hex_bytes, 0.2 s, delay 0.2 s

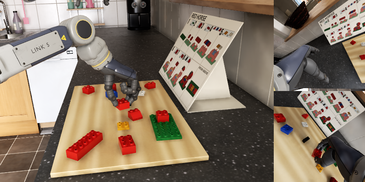R -52 288 664, 0 100 0, 87 0 50, 26, tips 15 27 124, 24 68 125, 6 68 125, -10 40 63, -21 39 57. L -178 35 1068, 0 100 0, -92 0 -39, 96, tips 15 12 123, 21 -106 124, 4 -106 125, -13 -107 122, -28 -104 102. Base. Camera 1253, -1 36 93, 100 3 0

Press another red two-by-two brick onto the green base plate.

5C79437F77F28059C6E3D80080080080080080080080080080180F7E87FA7FD7EC800800800800800800000800800800800800800800800800800800800800800800800800800
